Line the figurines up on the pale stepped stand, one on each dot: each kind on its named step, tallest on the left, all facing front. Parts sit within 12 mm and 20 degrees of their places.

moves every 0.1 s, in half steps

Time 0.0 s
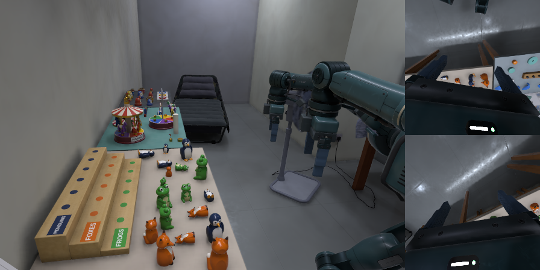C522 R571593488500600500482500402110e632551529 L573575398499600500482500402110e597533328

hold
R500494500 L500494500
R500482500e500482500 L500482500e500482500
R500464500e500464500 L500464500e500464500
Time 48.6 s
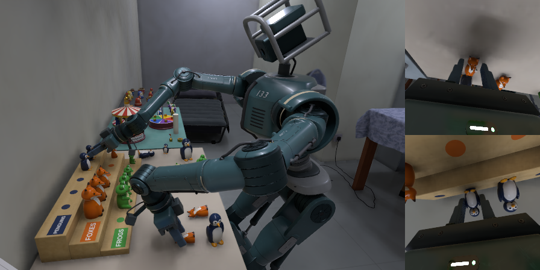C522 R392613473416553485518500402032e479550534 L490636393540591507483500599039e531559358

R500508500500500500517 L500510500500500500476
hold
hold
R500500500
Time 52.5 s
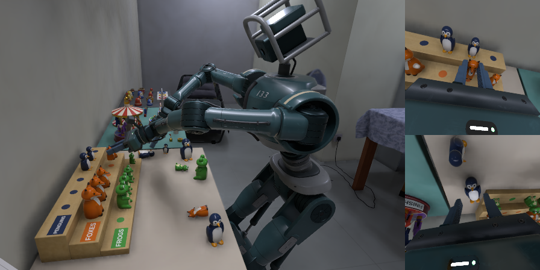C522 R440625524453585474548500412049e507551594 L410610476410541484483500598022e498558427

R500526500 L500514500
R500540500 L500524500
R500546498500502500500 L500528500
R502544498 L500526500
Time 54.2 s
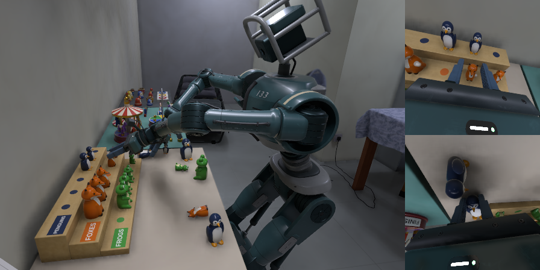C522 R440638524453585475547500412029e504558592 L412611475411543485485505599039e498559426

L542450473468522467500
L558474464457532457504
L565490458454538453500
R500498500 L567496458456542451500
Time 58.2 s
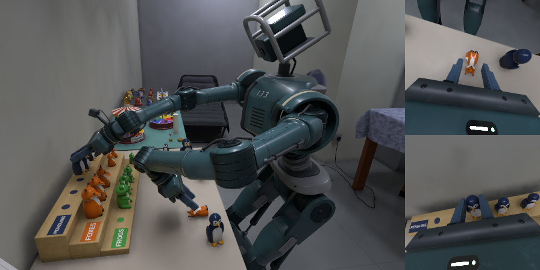C522 R398597437416553485483500598029e483566508 L497626421562577515523500403043e520562368

hold
hold
R500506500 L500510500
R500514500 L500522500
R500524500e502504500 L500536500
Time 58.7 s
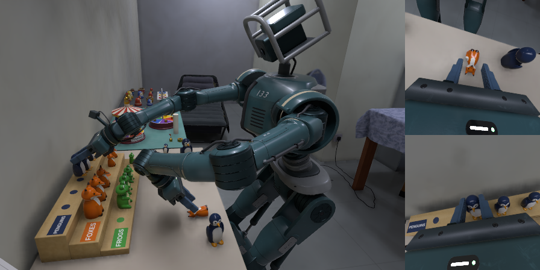C522 R398599437417553485483500598029e483566508 L497629421562577515523500403043e519563368

R500526500e502498500 L500540500
R500522500e501502496 L500538500
R502518500e500504498 L500532498
R502514500 L502520500
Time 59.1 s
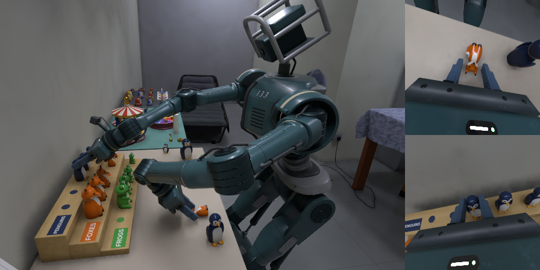C522 R398604437416553485483500598029e483567508 L498637421563577515523500403043e519567369

R500506500500500500517 L500510500500502500476
hold
hold
hold
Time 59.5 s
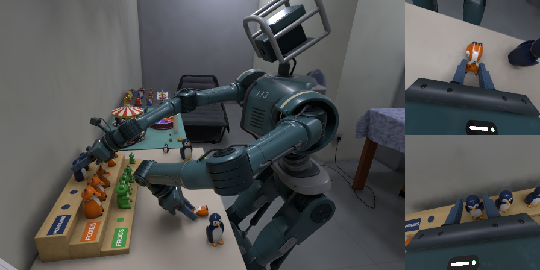C522 R398604437416553485483500598046e483567508 L497637421563577514522500402027e518568370

hold
L500500500
L500498500
R500490500 L500490500500498500490
R500476500 L498478500
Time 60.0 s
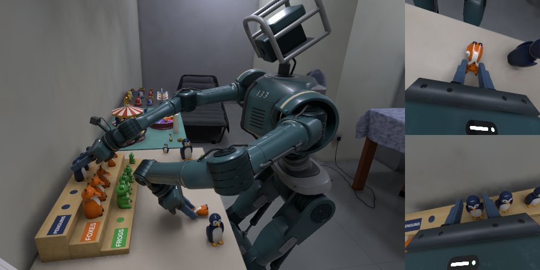C522 R398603437417553485483500598046e483567508 L497636421562577515523500403026e518567369

R501448504 L493452503499500504500
R508426514499504496500 L482430509498502510500
R526430546494514489500 L464420518496502520500e494448501
R546454580490524480494 L446422524495500527500e490446510
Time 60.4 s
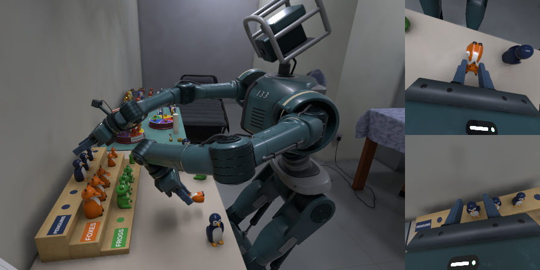C522 R402590443419557489489503599046e481560513 L492622423554583513522501402026e519560369

R557478605488530475500 L431428532493500535500e484446519
R564494612489534473500 L420434536492500541500
R566508612491538474500 L414440536491500545500
R566514614492540476500 L409444540491500547500
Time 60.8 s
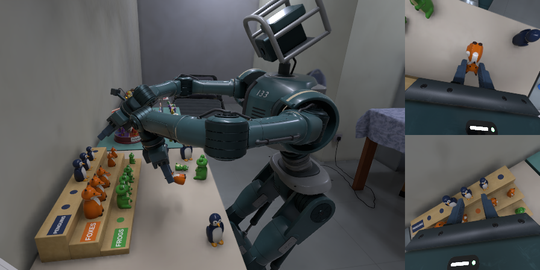C522 R415589465429570503515511598040e478557533 L476608431527596508522501402026e515550373

R566520614494540478500 L407450541491502549500
R566524614494540478500 L402454542490502551500
R564528614496542481500 L398456544490502553500e481458545
R562530610499542484500 L398462544490502553500e481464547
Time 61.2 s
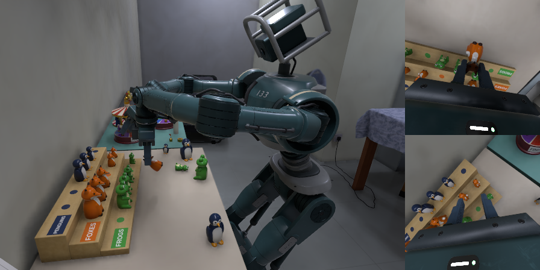C522 R428594489442579518543512590040e480559549 L455599440491600500520502402026e511542382

R564536610501544486500e516504566 L396466543489502555500
R563538608500542488500e520482567 L396470545489500557500
R563540608502542488500e524462566 L391474546487500559500
R561540605504542491500e527454562 L391482548487502559500
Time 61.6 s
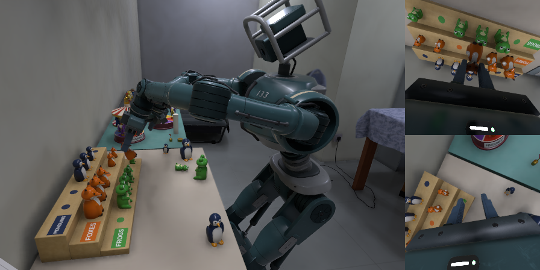C522 R441601511455583533568507573040e484556563 L434593449453588492519501402026e507537393

R560550603506542491500e528476558 L394498545487502557500
R556554598507540493500e525490550 L398512542490502553500
R554562592507536495500e524500543 L424542534492502541500
R546564580507532497500e521512537 L453566522493500527500
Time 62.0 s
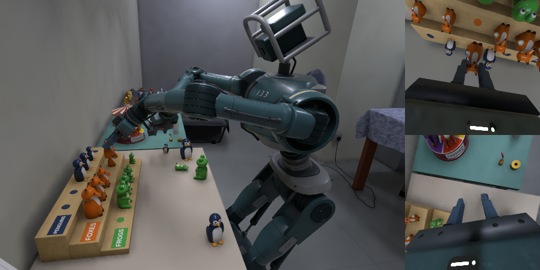C522 R453613530469583547585502553040e489553574 L415597458427567487517500402026e501541406

R534562557504522499500 L478572508497500514500
R520552532504514499500 L492560500499500504500
R510532514 L499538496
R501516504 L500520498
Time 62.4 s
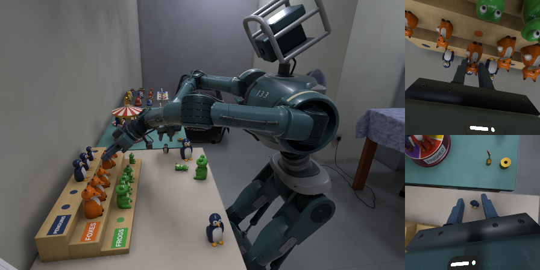C522 R456622537474582551589500545040e491558578 L413607458424564486518500402026e499548409

L502508500
hold
hold
hold
R502514500 L500512500
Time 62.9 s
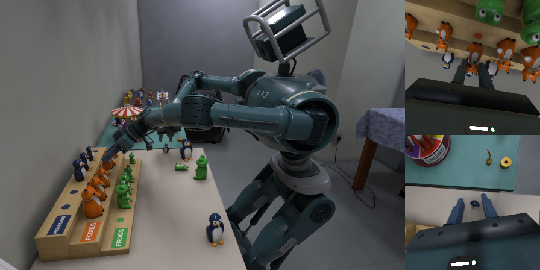C522 R456622537474582551589500545040e491558577 L413608458425564486518500402026e499549410

R502528500 L500524500
R500538500 L500534500
R498538498 L500532498
R500528498 L500522500
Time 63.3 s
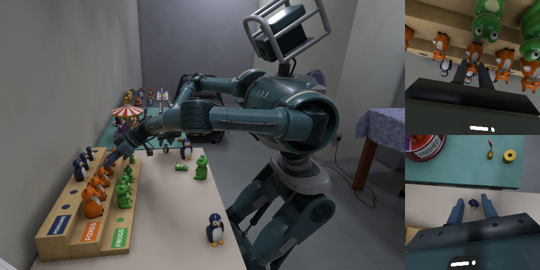C522 R456630537474582552589500545040e491561576 L413614458425564486518500402026e499552410

R500512500500498500470 L500512500500500500517
R500504500
hold
hold
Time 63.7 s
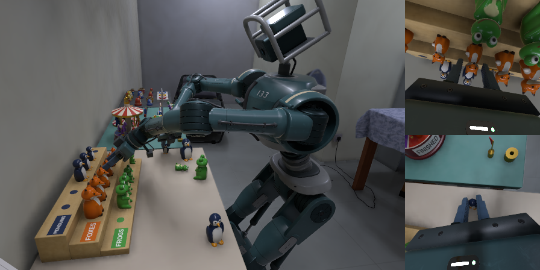C522 R456631537474582551589500546018e491562576 L413615458425564486518500402043e499553410

hold
hold
R500498500
R500488500
R498474500498498500500
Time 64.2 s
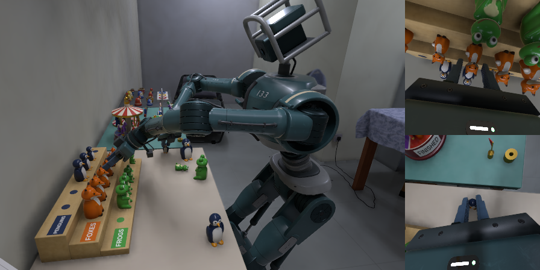C522 R456629537474582551589500546017e491562576 L413615458425564486518500402043e499553410

R486450489497490495500
R468428478494478491500
R446420461491460484500e499456496
R430428452487446481500e496456489
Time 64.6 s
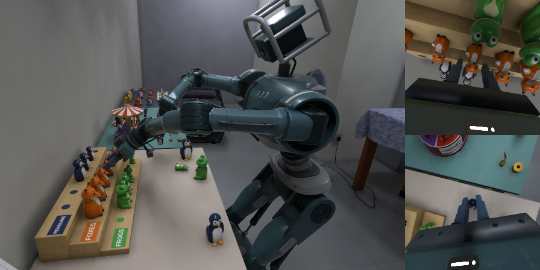C522 R448615531472587541577495563017e491555577 L413615458425564486518500402043e499553410

R419440444485436481500
R416448441485432485500 L500498500
R412456438486428489500 L500490500
R412462438487428493500 L502476502500502500500
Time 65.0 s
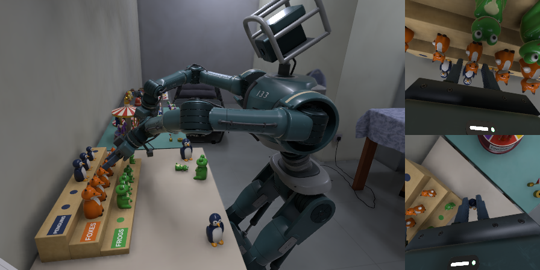C522 R431605519467593517538497592017e489550573 L413614458425564486518500402043e499553410

R412468438488426498500 L512450512498506498500
R414472439489426502500 L527434528497512493500
R414478439490426508500 L555442555495524485500
R414482439490428512500 L579464578492536478516
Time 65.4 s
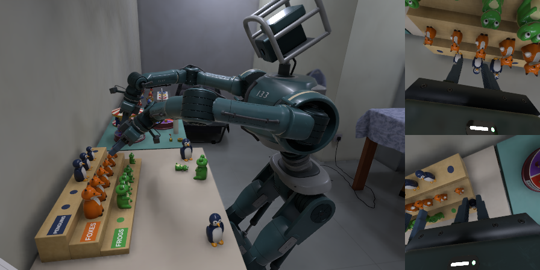C522 R413599506463593492487504599017e485551565 L422603466428569494505496400043e500545409

R416488441491430517500 L592482591490542476500
R418492441490434519500 L598492596492546478500
R423502445492440523500 L598500596496548481500
R428512450494444523500 L598504596497550483500
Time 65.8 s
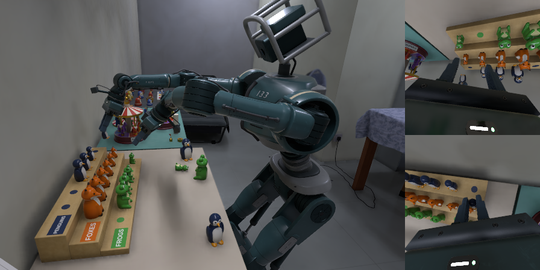C522 R396597494460586468444504583017e481555554 L442601485440579512471493405059e501539410

R444524463496456522500 L598506596499550485500
R462532474497470516500 L598508596500550488500
R480530486 L600512597502552490500
R495518495500496502500 L596514594503550493500
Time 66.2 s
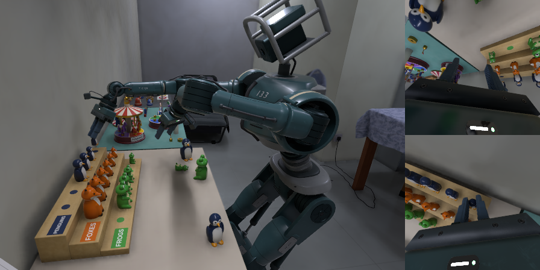C522 R389602489460582459429500571017e479561544 L462604505455584531438496421059e500540415

R500508500 L592518591505548495500
L591522589507548497500
R500502500500500500500 L574524571508538500500
L555522553506528501500
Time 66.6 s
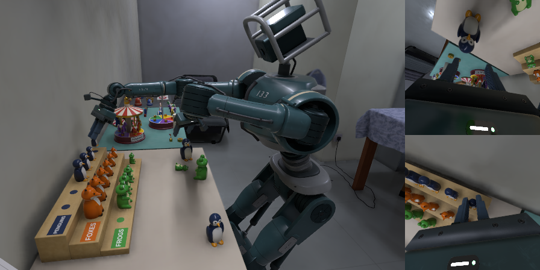C522 R389602489460582459429500571017e479561544 L479608522468583546418500443059e499544422

L531518530504516501500
L514512513502508500500
L502506502
L500502500
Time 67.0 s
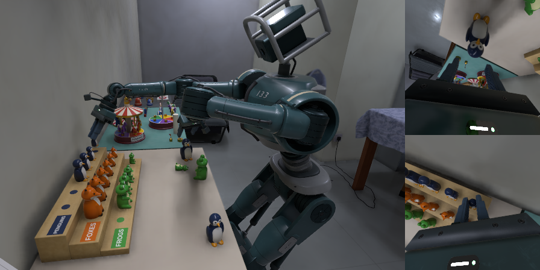C522 R389603489460582459429500571017e479561544 L482610525470582549415500448059e499547424

hold
hold
R500506500 L500510500
R500514500 L500522500
R500524500 L500536500
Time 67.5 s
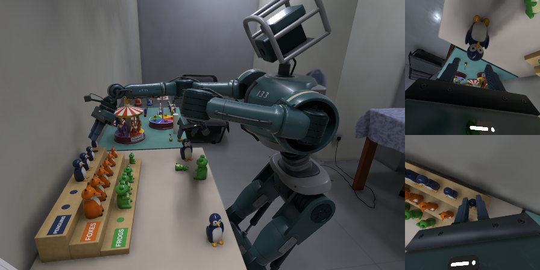C522 R389604489460582459429500571017e479562544 L482613525470582549415500448059e499548425

R500528500 L500542500
R500526500 L500540498
R500520500 L500532500
R500512500 L500520500
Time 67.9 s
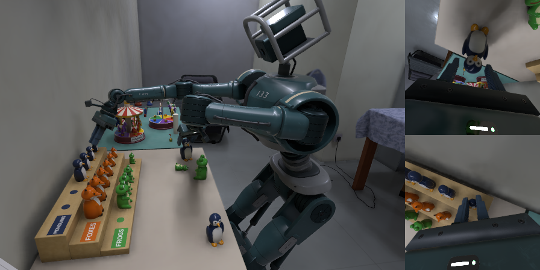C522 R389609489460582459429500571017e479564544 L482621524470582549415500448059e498552425

R500506500500500500517 L500510500500500500469
hold
hold
L500500500
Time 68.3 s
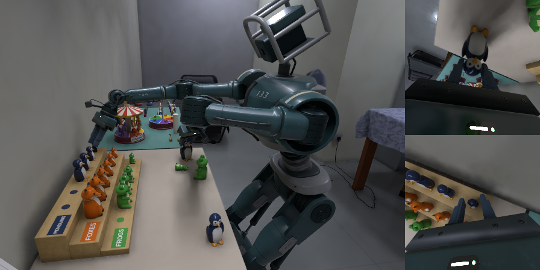C522 R389610489460582459429500571034e479565544 L482622524470582549415500448039e498553426

hold
hold
L500498500
L500490500
L498476498
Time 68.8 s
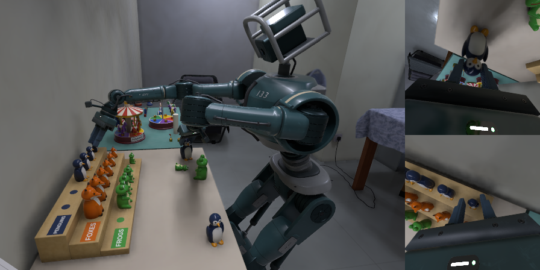C522 R389610489460582459429500571034e479565544 L482620524470582549415500448038e498553426

L491448484498496500500
L480424468498492498500
L465416447497486495500
L456422431497482495500
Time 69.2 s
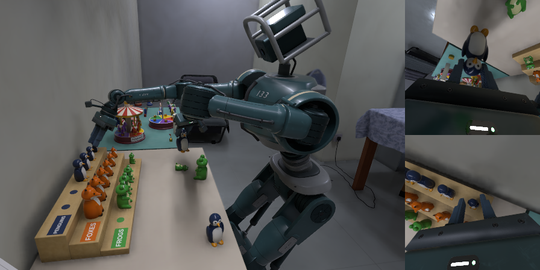C522 R389610489460582459429500571034e479565544 L477606516468583545419501442038e499544419

R500502500 L447430416497476495500
L442436409495474495500
L439444405495474495500
R500498500 L436448400495472495500
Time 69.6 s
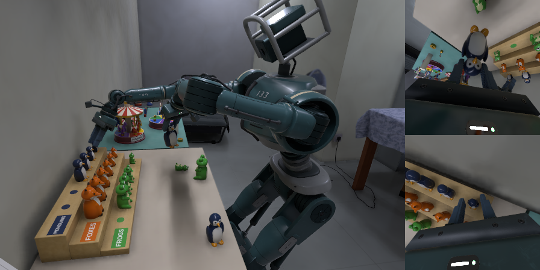C522 R389610489460582459429500571034e479565544 L465593497464586537430502428038e503537406

R500490500 L434454396496470497500e523474443
R504476499502498500500 L434456396496470497500e524476450
R525458499512484502500 L434458396496470497500e523482454
R547446499524468503500 L431460393496470499500e520488459
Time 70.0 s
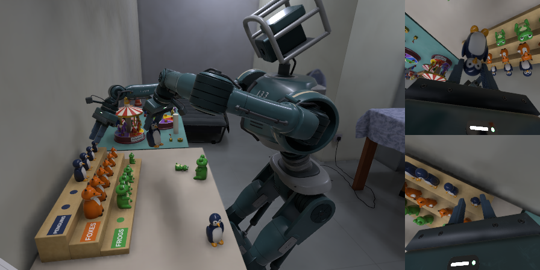C522 R392604489462584461424496565034e479562545 L451583476459587526448501415038e507533395

R572454496534452504500 L433464393496470499500e519490463
R591474495540440504530 L433468393498470502500e518492469
R599488495542430502500 L429470391498468502500
R601492493541426498500 L430472389498468502500
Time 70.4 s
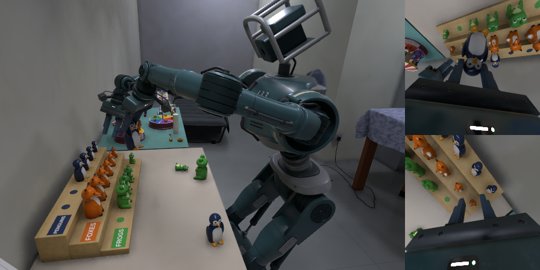C522 R411599488474593472405480524034e480555552 L437577453454588515468500405038e511531388

R601496493538426495500 L430474389497468504500
R601500493534426492500e503474505 L432478389499468506500
R601502493532424490500e502480500 L430482389499468506500
R601502493529422487500e501484496 L428486386499468506500
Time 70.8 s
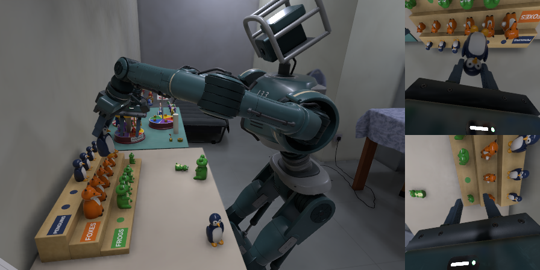C522 R431599487490599487406486468052e481551554 L422572430449586504490499401038e512532385

R602504491525422485500 L428492386500468508500
R601506493522422482500 L430500387500468508500
R602506491518422479500 L432514389500470508500
R601508493517422475500 L439536405500474508500
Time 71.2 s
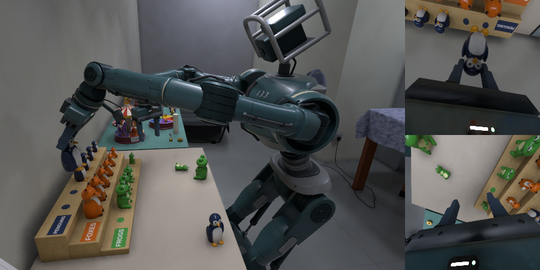C522 R452600486506600501437505422064e481549553 L408573407445583493512500401038e510536387

R601510493514424472500 L459564437498484508500
R602510491510424469500 L479584472499492504500
R600510491506426469500e495504475 L495582495500498502500
R600512491502426466500e495494471 L500566502
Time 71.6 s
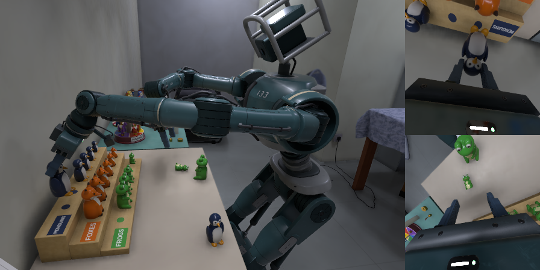C522 R473602484522596516489519402064e480551548 L404589401444582490518500402038e508544387

R601514493499426463500e496494469 L502540502
R601516493498428459500e496500469 L500520502
R599520495496432458500e495508462
R593522493494438458500e495512460 L500502500
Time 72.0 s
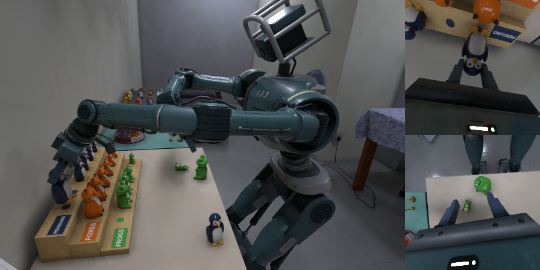C522 R493606483537588530543513411064e479551541 L404593401443582490518500402038e507546386

R576526494493450464500e497516465
R558526495493462472500
R533520498495480483500
R513512498498492491500
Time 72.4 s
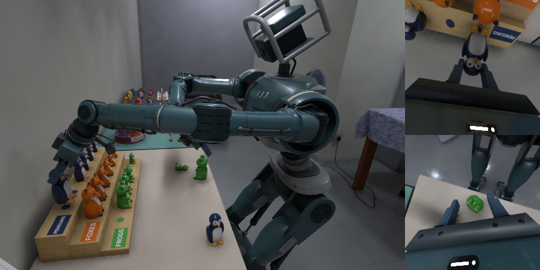C522 R504611482544582537564500423064e478555536 L404593401443582490517500402038e507547386

hold
hold
hold
R500512502 L500506500
R500526502 L500514500
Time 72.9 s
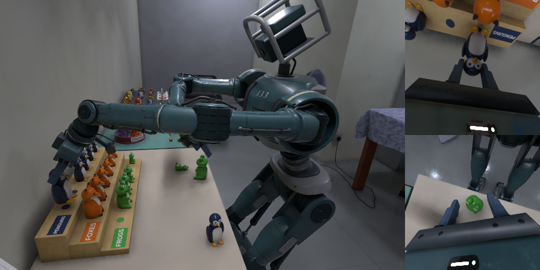C522 R504612482544582536564500423064e478556536 L404593401443582490518500402038e507547386

R500542500 L500522500
R500550500 L500526500
R500546500 L500526500
R500538500500500502500 L500522500
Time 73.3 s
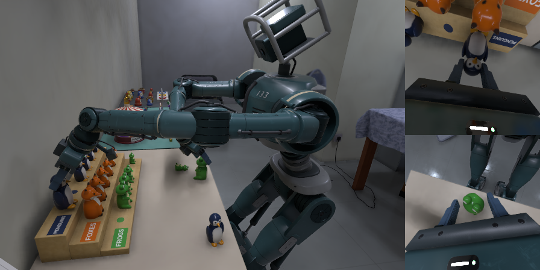C522 R504621482545582537564500423064e478561535 L404599401443582490518500402038e507549386

R500524500 L500512500
R500512500500500500476 L500506500500500500517
hold
hold
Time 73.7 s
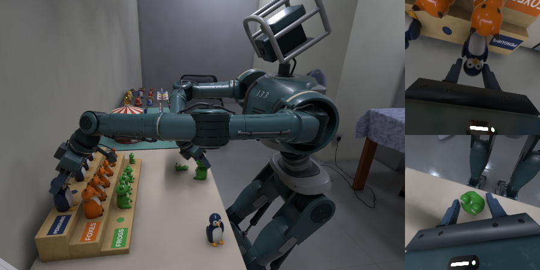C522 R503624482544582537564500423055e478563535 L403600401443582490518500402051e507550386

hold
hold
hold
R500498500 L502498502
R500490500500500500490 L502490502
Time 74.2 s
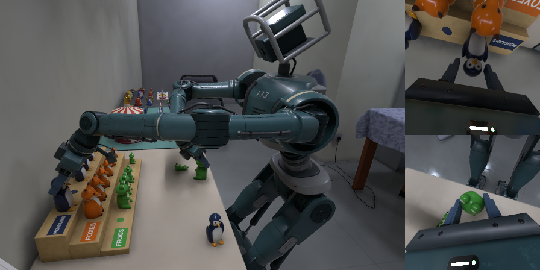C522 R504624482544582537564500423048e478563535 L404600401443582490518500402055e507550386

R498478498500502502500 L504478499502498500500
R490454486500512508500e498464498 L521462498510492500500
R479434473503524517500 L545452498519484497500
R466430457505538527500 L580464499532474494500
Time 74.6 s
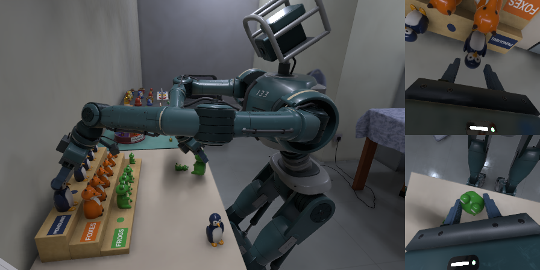C522 R501616479542584533557504418048e478557534 L408593401444583492523506403055e510545381

R456438445504550531500 L606486500545464490500
R449446437502558533500 L620500499551458487500e582486412
R447454437502562533500 L624506499552456485500
R447460437500564533500e510452478 L626508500550454483500
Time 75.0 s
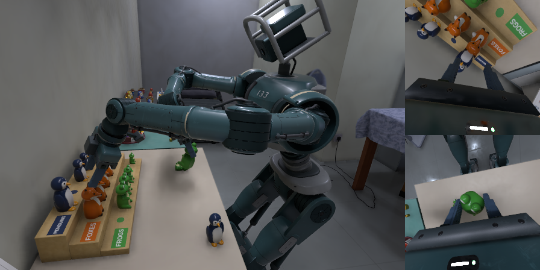C522 R491604467532592521518515403048e479546530 L431592400451587506550534420055e526542364

R447464435496566530500e510454478 L626512500549454479500
R447468435493568527500 L626512500547454478500
R447470437492568523500 L624514499545454476500
R447472437490568520500 L624518499546454474500
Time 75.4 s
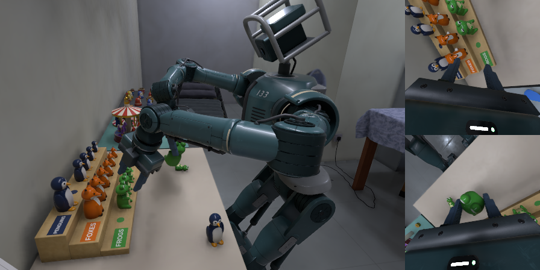C522 R480597454519598504468510406048e481539525 L457594400459589521576546455055e545546351

R447474435488568518500 L624520499544454472500
R447478435485570515500 L626524500543454469500
R447480437483570513500 L624526499541456467500
R447482437482568511500 L622528499541456465500
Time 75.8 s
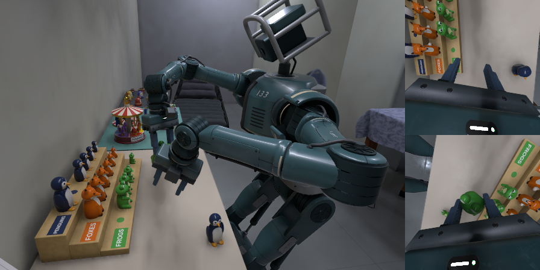C522 R469592440506599488427496432048e483535520 L482599400468588536593536495055e567553344

R447482435480568506500 L620532501539458465500
R447486435477568504500e510494469 L614540499535460466500
R447488437473568501500e510496471 L606544500531464467500
R447492437472566499500e509502475 L580546499523472474500
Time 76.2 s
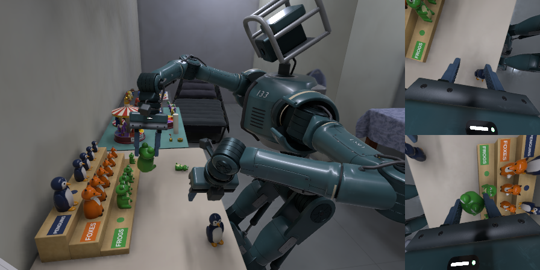C522 R458589427493596472404486476048e485534514 L506607399475583549595511529055e590560345

R447496435470566496500 L551544500514482482500e548516513
R447504435467564494500 L524532501506492489500
R447512435465562491500 L510518500
R450530442465558489500 L502508498
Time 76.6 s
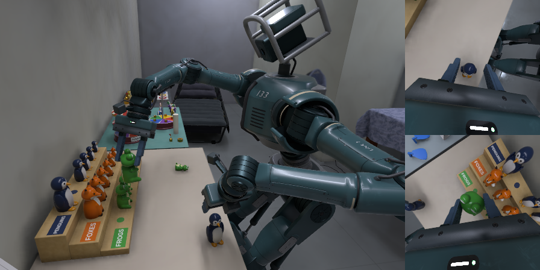C522 R447590413480588457403490524048e486538506 L513613399479582553593500537055e596562347

R457552449469548490500
R475572469481530494500
R490582488
R500576498498502500500
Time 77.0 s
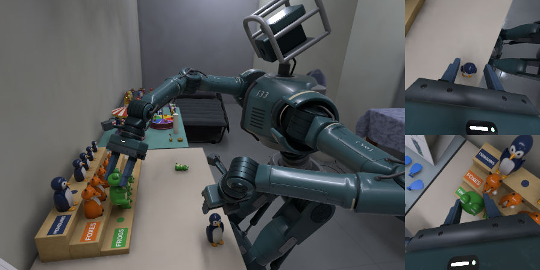C522 R441600406473582449412500547048e486547501 L513614399479582553593500537055e596562347

R500560500
R502538502
R500518502
hold
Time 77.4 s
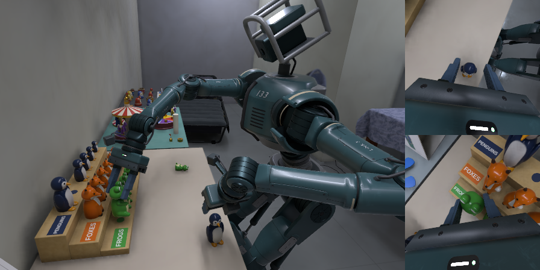C522 R441611406473582449412500547048e486552501 L513614399479582553593500537055e596562347

R500502500
hold
hold
R500510500
R500522500
